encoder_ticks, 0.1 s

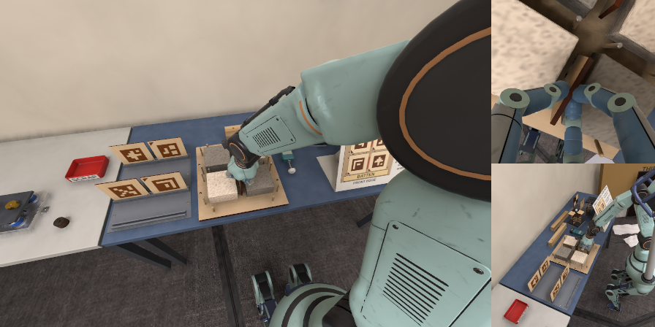R joints -21 8 125 -17 24 124, 399 141 87, 27 4 -96, 1 -100 -4, 2, tips 0 -13 146, 4 4 145, -7 4 145. Torso joints 212. Base. Head -12 53. Camera 49 195 627, 60 -12 -79, -20 -98 0
1813,2135,3465,1857,2317,3461,2,0,-13,146,4,4,145,-7,4,145,212,0,0,2048,1917,2647

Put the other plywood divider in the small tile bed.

1812,2135,3467,1855,2315,3463,0,0,0,140,-8,-5,136,6,-3,136,212,0,0,2048,1915,2646
